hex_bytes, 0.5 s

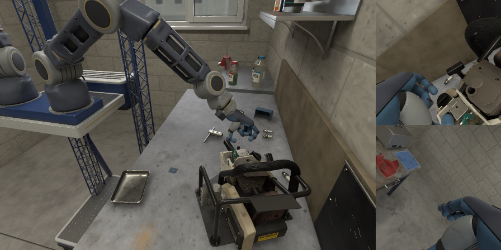R -576 12 389, 0 100 0, -25 0 -97, 81, tips 13 -10 103, 18 89 104, 3 90 105, -11 90 102. L 169 379 518, 2 98 -17, -99 0 -13, 25, tips 13 -13 90, 13 -66 92, 5 -36 62, -8 -34 56. Camera 566, -1 51 86, 100 2 0

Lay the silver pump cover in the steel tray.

8008008008008008000008008008008008008008008008008008008007B57D39DE7F97FA81CAF9800800800800800800800800800800800800
